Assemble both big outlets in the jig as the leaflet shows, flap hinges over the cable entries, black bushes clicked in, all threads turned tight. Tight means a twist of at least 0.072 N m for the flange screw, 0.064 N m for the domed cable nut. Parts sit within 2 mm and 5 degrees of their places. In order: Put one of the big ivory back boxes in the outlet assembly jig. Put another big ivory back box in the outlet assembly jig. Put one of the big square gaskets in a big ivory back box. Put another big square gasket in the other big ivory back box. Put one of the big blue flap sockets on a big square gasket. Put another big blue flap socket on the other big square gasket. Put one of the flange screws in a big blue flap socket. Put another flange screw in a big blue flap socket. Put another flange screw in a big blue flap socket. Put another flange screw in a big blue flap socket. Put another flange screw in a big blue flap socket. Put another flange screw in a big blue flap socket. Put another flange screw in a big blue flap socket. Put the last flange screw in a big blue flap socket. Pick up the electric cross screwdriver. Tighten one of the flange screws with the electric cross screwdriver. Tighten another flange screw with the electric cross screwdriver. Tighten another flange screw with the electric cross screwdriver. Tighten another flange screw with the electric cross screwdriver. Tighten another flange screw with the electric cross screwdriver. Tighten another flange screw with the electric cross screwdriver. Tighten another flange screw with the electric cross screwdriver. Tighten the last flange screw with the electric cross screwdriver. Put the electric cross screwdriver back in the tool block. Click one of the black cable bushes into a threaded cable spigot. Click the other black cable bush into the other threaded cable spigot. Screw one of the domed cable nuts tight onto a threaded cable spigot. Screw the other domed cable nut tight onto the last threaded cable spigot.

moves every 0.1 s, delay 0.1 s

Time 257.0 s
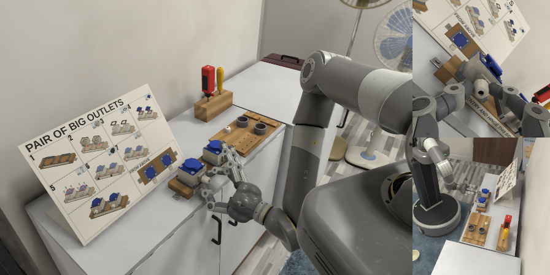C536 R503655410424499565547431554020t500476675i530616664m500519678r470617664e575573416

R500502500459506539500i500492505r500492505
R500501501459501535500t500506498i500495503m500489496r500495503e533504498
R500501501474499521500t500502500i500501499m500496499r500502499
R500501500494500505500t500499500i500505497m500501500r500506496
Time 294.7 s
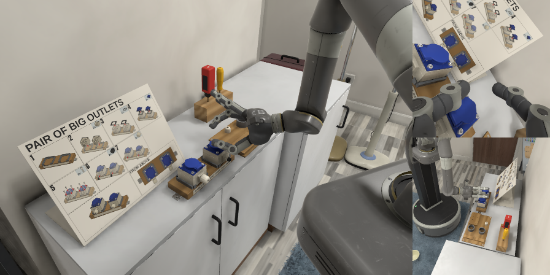C536 R510631442407534514486433573033t500471676i530625657m500527678r470624658e572516408

R503501537513489473500
R504503537513489473500r500499501e459486476
R504506537512488473500e460494479
R504508536511488473500e462503483
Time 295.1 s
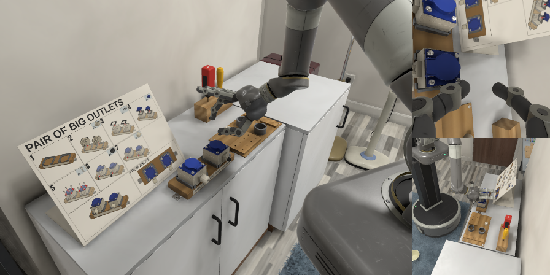C536 R512632459425566508447434553033t500471676i530625657m500527678r470625657e554507398

R505510536509489473500e462511487
R506513534507489473500e463519490
R506515533505489473500
R506517531503490473500
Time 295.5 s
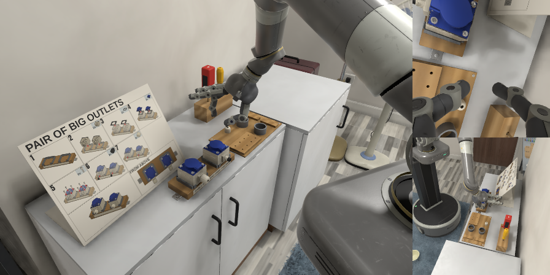C536 R515636475456590507416456532033t500471676i530625657m500527678r470624657e538513393

R506519528500491474500
R507521525498492477500
R508522523497493481500
R509525520498495487500
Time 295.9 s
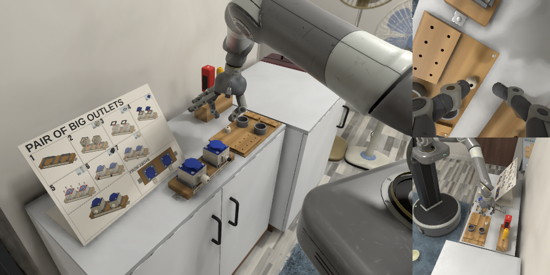C536 R519643487490599502402490519033t500471676i530625657m500527678r470624657e529531395

R508527516499497493500
R505520509499498497500
R502509503
hold
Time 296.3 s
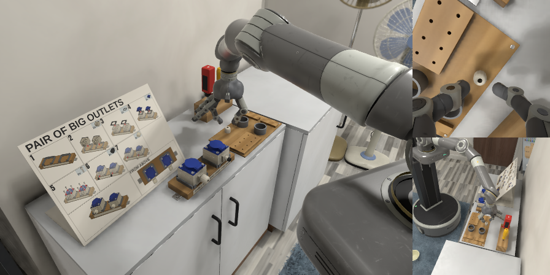C536 R521652493501600499401501514033t500471676i530625657m500527678r470624657e533548402

hold
R500511500
R501520500
R501522500
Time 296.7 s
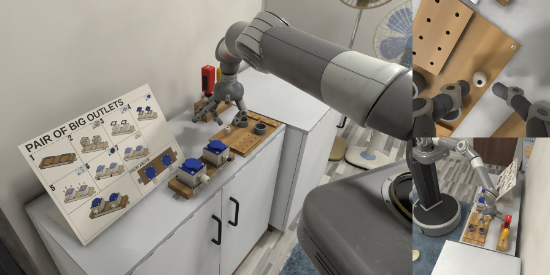C536 R521655493500600500401500514033t500471676i530625657m500527678r470624657e533550402

R500518501t500504500m500496500
R500511501t500505500m500495500
Rm500495500
Rt500505500m500495500
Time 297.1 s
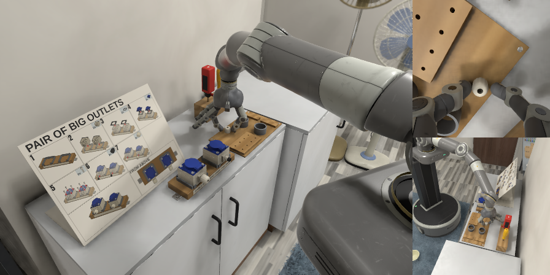C536 R522660493500600500401500514027t500474676i530625657m500524678r470624657e534555403

Rt500505500m500495500
Rt500501500m500499500
Rt500502499m500496498r500499501
Rt500505498i500496503m500491497r500496504
R500500500t500507498i500492507m500488496r500493506
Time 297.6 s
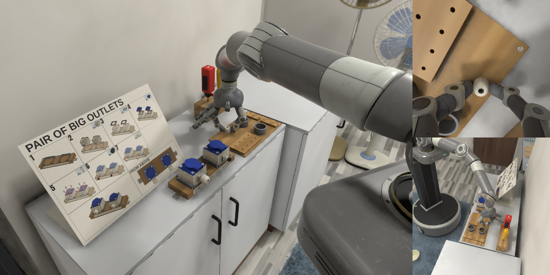C536 R522660493500600500401500514022t500476676i530625657m500521678r470624657e534555403

R500491499i500492506r500491507
R499480499501500502500t500508497i500492506r500490507
R498467497501499508500i500492506r500494505
R497461493499499514500i500492505r500498501
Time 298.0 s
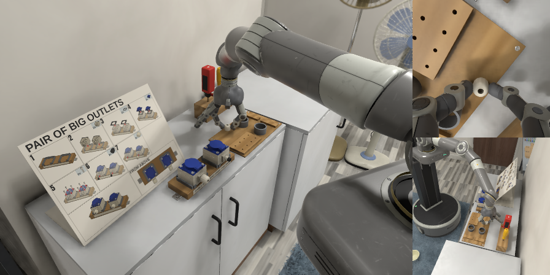C536 R521656493499600501401499514020t500476676i530615665m500520678r470611668e533550402

R499466490498501521500t500507498i500492505m500489496r500501499
R501474486497503527500i500492505r500499501
R504479482496505529500i500492505r500495503
R504482478495507529500
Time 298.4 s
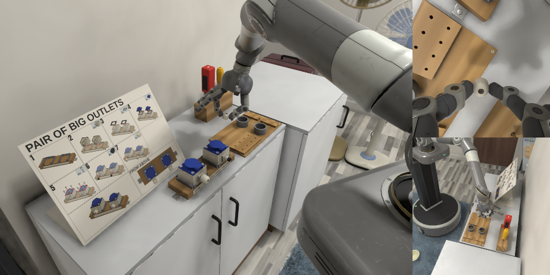C536 R520641489469595499406470516020t500477675i530606671m500520678r470609670e539530402

R504485473494508529500r500498501
R506488469493509529500i500498501r500498501
R508493466493511529500
R508497463494512529500
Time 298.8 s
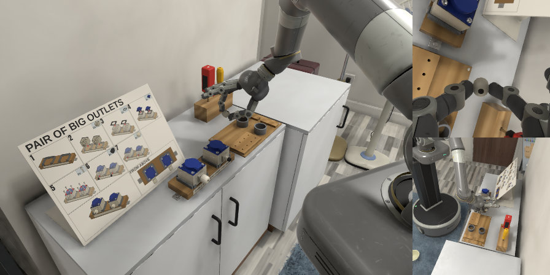C536 R521633477432573499430435530020t500477675i530600675m500520678r470604672e557518405

R509501460494513529500i500499500r500497501
R510505459495514528500
R510510458496515528500i500498500r500497501
R509514458497516527500i500497501r500496502e550532514
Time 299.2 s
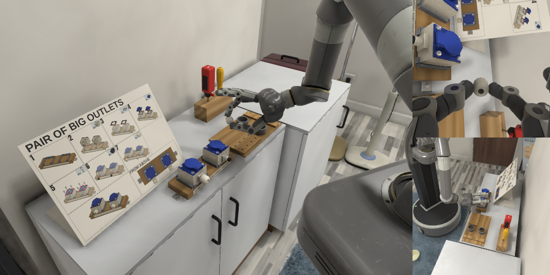C536 R525632460409540512469417546020t500477675i530598675m500520678r470600674e577517410

R509518457498518525500e550544513
R508523456498520522500i500498501r500496502e552555510
R507530456497524516500e546561506
R505535460496525511500e534565502
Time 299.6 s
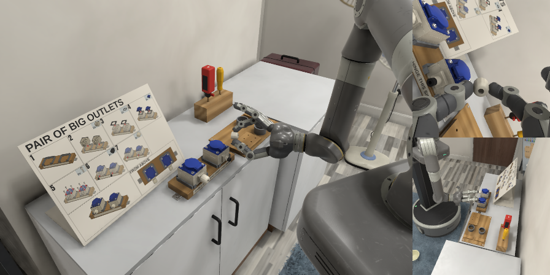C536 R528638442407506537514415551020t500477675i530596676m500520678r470597676e599537415

R500538471496519506500
R497538483497511503500e508547498
R498524493499505501500
hold
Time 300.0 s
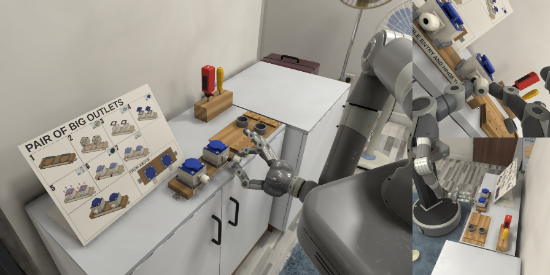C536 R529654430422499562538420547020t500477675i530595676m500520678r470595676e609564415

hold
hold
R494500505499500500500
R489499509
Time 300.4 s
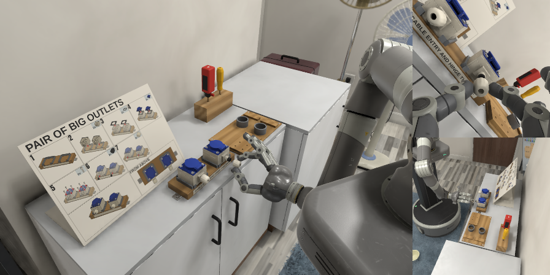C536 R529655429422499563538420547020t500477675i530595676m500520678r470595676e609567415

R489499509
R492500507
R493501506
R493502505496500502500
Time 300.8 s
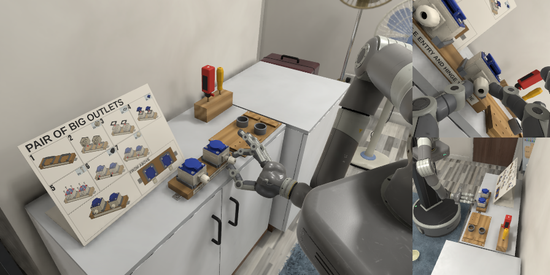C536 R525655433422500563539421547020t500477675i530595676m500520678r470595676e606565416

R495502503481502516500
R498502501466504531500e530514491
R499501500461505536500
R499501500464504532500e529511489
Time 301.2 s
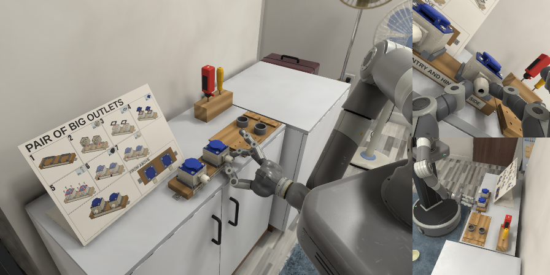C536 R523655434425499566557448564020t500477675i530595676m500520678r470595676e612569414

R499501500478503519500
R499501500493501506500
hold
hold
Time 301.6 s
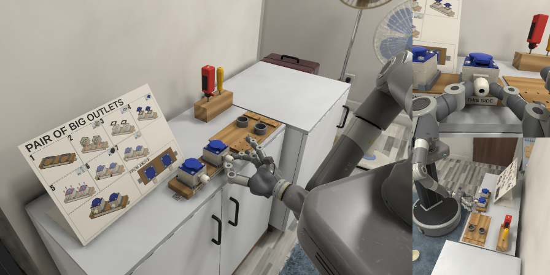C536 R523655434428500569569493572020t500477675i530595676m500520678r470595676e620573411

R500501501499500502500t500505499m500491497
R500500501500500501500t500502499m500497499
R500501501517499486500t500499500m500501500
R501501501535497470500t500498500m500502500e473483512
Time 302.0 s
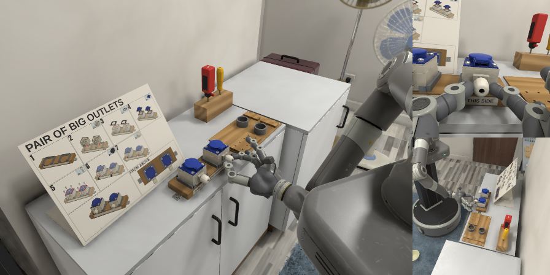C536 R523655434428499569569495572020t500477675i530595676m500521678r470595676e620574410

R500501501542495462500t500498500
R500500501540496463500t500501500i500529481m500498499r500529481
R500501501524498478500t500505499i500526484m500492498r500526483
R500501500504500496500t500508498i500513492m500487496r500512492
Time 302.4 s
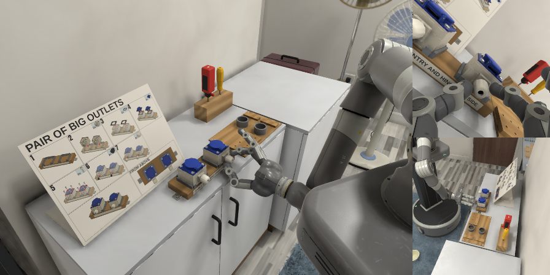C536 R523655434423499563543426552024t500475675i530601673m500522678r470602673e606566416

R500502500483502516500t500509497i500492505m500486495r500493505e514503497
R500502500466504531500i500492506r500492506
R500502500458505537500t500507498i500492505m500488496r500492505
R500502500459505536500t500506498i500495503m500491497r500495503e534513487
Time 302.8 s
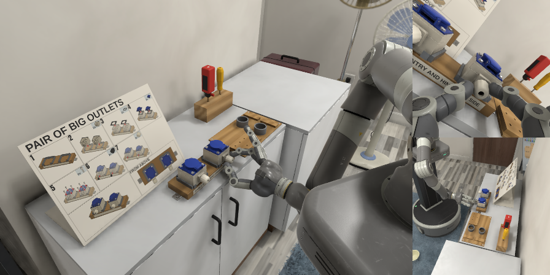C536 R523655434425498566557448564019t500477675i530611667m500520677r470611667e611569414

R500501500475503522500t500502499i500500499m500497499r500501499
R500501500495500505500t500499500i500504497m500501500r500505497
R500502500518497485500t500498500m500501500
R501502500536496469500e472481513
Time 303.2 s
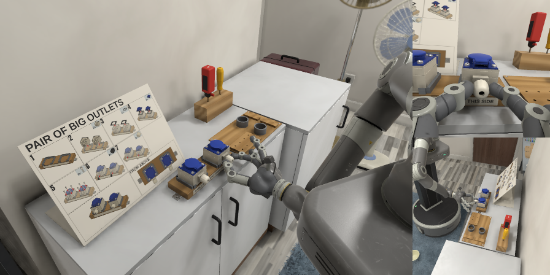C536 R523655434428499569569496572021t500476675i530609668m500521678r470610668e620574410

R500501501542495462500
R499500501540496464500t500499501i500514490r500513490
R500500501525498478500t500503499i500511492m500494498r500510492
R500501500505500496500t500506498i500501499m500489496r500501499
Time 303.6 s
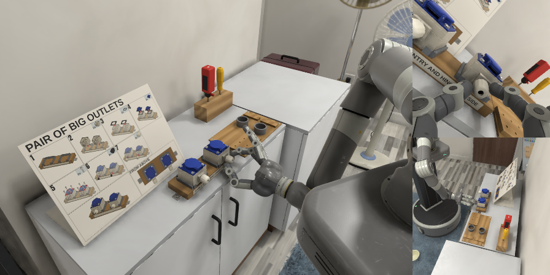C536 R523655434423499563543427552024t500475675i530615665m500522678r470615665e606566416

R500501500482502516500t500509497i500492506m500486495r500492506e514505496
R500502500465504531500i500492506
R500502499458505537500i500492505r500492506
R500501499460505536500t500506498i500495503m500491497r500495503e533514487
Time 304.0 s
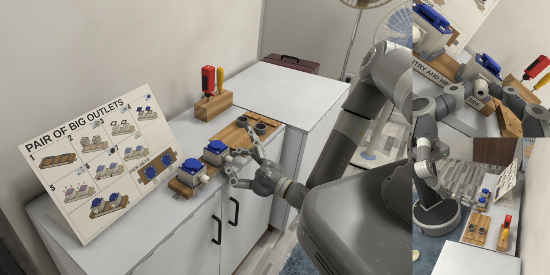C536 R523655434425498566557448564020t500476675i530614665m500519677r470615665e612569414

R500501499475503522500t500502500i500501499m500497499r500501499
R500501499495500505500t500499500i500505497m500501500r500505497
R500501500518497485500i500505497
R501501501535496469500t500499500
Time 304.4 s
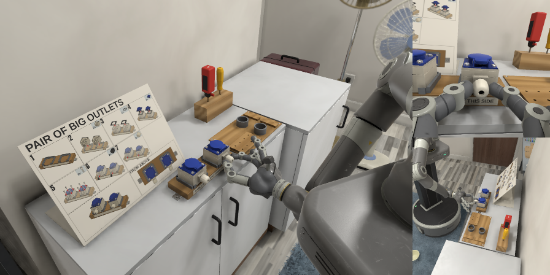C536 R523655434428499569569496572022t500476675i530612666m500521678r470614666e620574410

R500501501542495462500r500500499e464476514
R500501501540496463500i500509493r500508493
R500500501524498478500t500503499i500506495m500494498r500507494
R500500500505500496500t500507498i500497502m500488496r500504497
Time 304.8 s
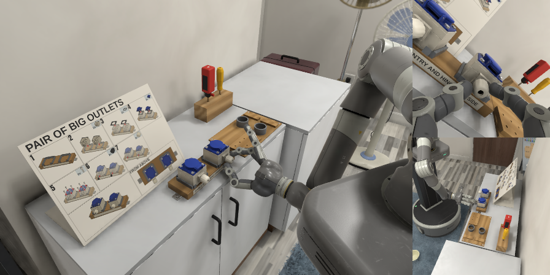C536 R523655434423499563543426552023t500475675i530617663m500521677r470615665e606566416

R500501500483502516500t500508498i500492506m500487496r500496503e514506496
R499502500465504532500t500508498i500492506r500493505
R500502499458505538500t500508498i500492505r500492506
R500501499460505535500t500506498i500495503m500491497r500496503e531512488
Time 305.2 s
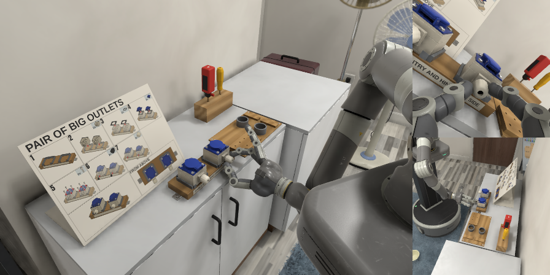C536 R522655434425498566557448564020t500476675i530614665m500519677r470615665e612569414

R500501500475503521500t500502500i500501499m500497499r500502499
R500501500495500505500t500499500i500505497m500500499r500504497
R500501500518497485500t500498500m500500499
R500502500536495469500
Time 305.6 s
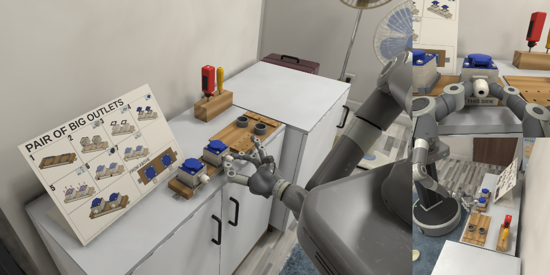C536 R523655434428499570569496572022t500476675i530612666m500521678r470613667e620574410

R500501501542495462500m500499500r500501499e464476514
R500500501540496464500i500510492m500500501r500509492
R500500501524498478500t500504500i500507495m500495499r500506495
R500501501504500496500t500507498i500497502m500489496r500498501
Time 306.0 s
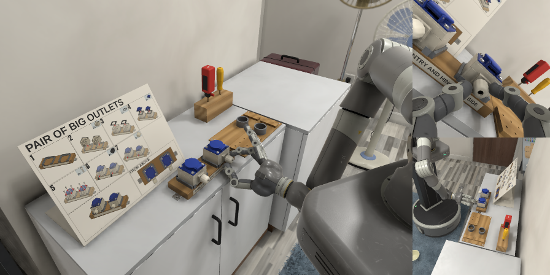C536 R523655434422499563543427552024t500474675i530617663m500521677r470617664e606566416

R500502500482502516500t500508498m500487496r500492506
R500502500466504532500t500509498i500492506m500488496e530515491
R500502500458505538500t500508498i500492505r500492505
R499502499460505535500i500492505m500487496r500492505
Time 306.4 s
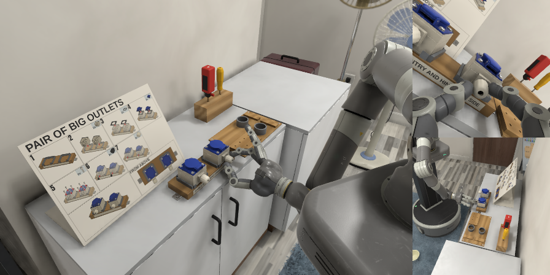C536 R523655434424498566557448564019t500476675i530614665m500519677r470614665e611569414

R500501499476503521500i500492505m500487495r500492505
R500501500492501507500i500492505r500492505
Ri500492505r500492505
Ri500491504r500491504
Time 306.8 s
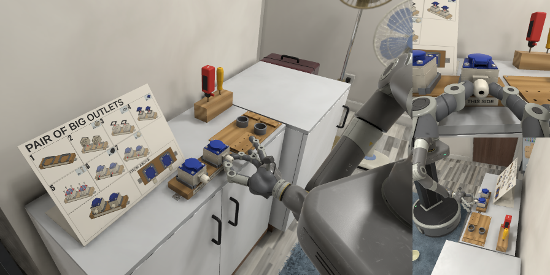C536 R522655434428499570570498572019t500477675i530605671m500520678r470605671e621574410

Rt500506498i500495502m500490496r500495502
Rt500502500i500502499m500496499r500502499
R501502500503500497500t500499500i500506497m500501500r500506497
R501502500518498483500t500498500m500502500e485487508
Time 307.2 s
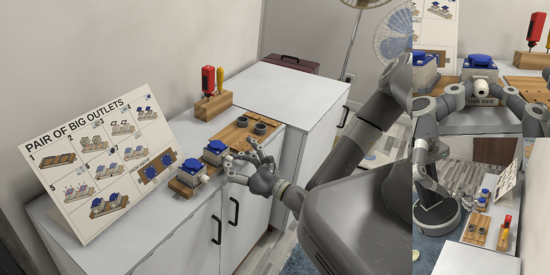C536 R522655434428499570570497572020t500477675i530598675m500520678r470598675e621574410

R501501500535496469500
R500501500542495463500e465476514
R500500501539495464500i500522485m500498499r500522485
R499500501524497478500t500504499i500519488m500492498r500518488
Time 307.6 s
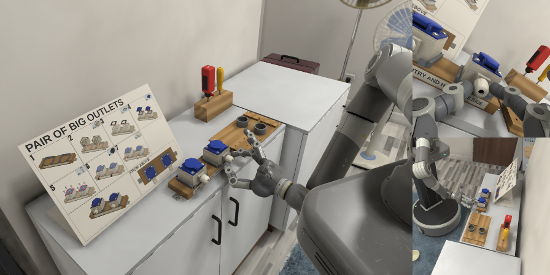C536 R523655434424499565553441561024t500475675i530603672m500522678r470603672e610568414

R499501500505500496500t500507498i500506496m500487496r500506496
R500502500482503516500t500509498i500494504m500486496r500493505
R500502500465504532500t500505499i500492506m500492498e531514491
R500502500458505538500t500503499i500498502m500493498r500492505
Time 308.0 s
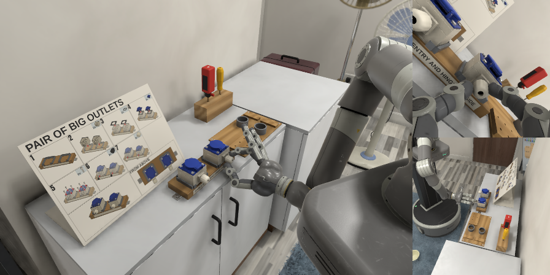C536 R523655434423499564547431555020t500477675i530613667m500520677r470616664e608567415

R499502500460505535500m500494498r500495503
R500501500475503522500t500501500m500497499r500501500
R500502500494500505500t500499500m500500499r500505497e504497499
R500502500518497485500t500498500m500501500
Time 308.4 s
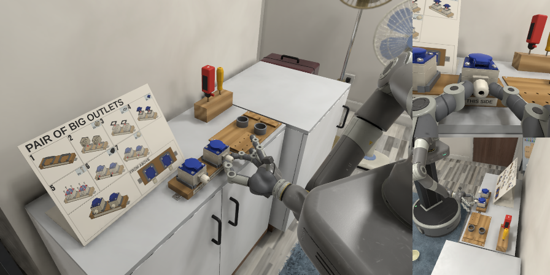C536 R523655434428500570570496572021t500476675i530610669m500520678r470610668e621574410

R500501501536496469500e470482513
R500501501542495462500
R500500501540496463500t500503501i500514489m500496500r500511491
R500500500524498478500i500514488m500500501
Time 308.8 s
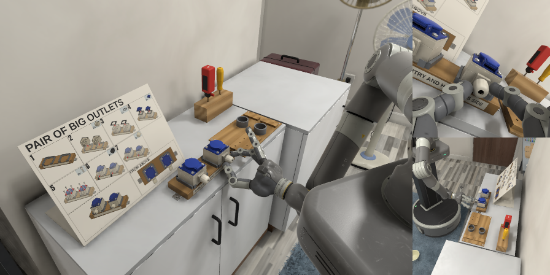C536 R523655434424499565553442561024t500475675i530610669m500522678r470614666e610568414

R499501500505500496500t500499500m500498499
R500501500483502516500t500503499i500501499m500492497r500499500e512504497
R500502500465504532500t500506497i500493506m500487495r500492506
R499502500458505538500t500508497i500492506m500487495
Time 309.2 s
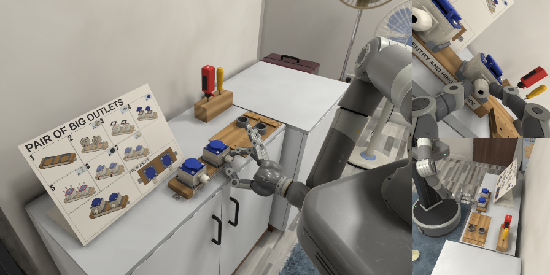C536 R523655434423499564547431555022t500475676i530623658m500520678r470623658e607567415

R500501499460505535500t500505498i500496503m500491497
R500501499476503521500t500501500i500503497m500497499r500502498
R500501500495500505500t500498501i500506495m500501500r500505496
R500501501518497485500t500497501i500505496m500502500e484488508
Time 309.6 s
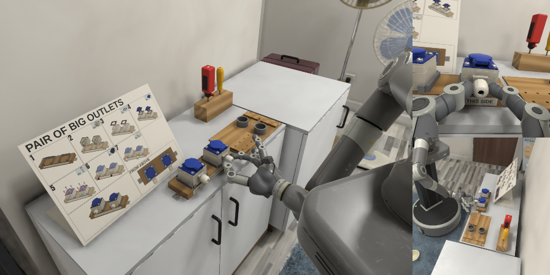C536 R523655434429500570570496571020t500476675i530617663m500520678r470616663e621574410

R501501501536495469500
R500501500542495462500e462474515
R500500501540496464500t500504500i500503498m500496500r500504497
R499500501524498478500t500505500
